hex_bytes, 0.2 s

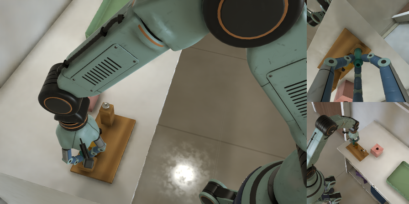R -142 650 322, 0 100 0, -100 0 9, 18, tips 0 -17 146, 15 9 146, -15 9 146. Base. Camera 733, 4 80 60, 100 -5 0

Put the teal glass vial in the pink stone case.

800800775800800800FA78007F37FF800800800800800800800800800
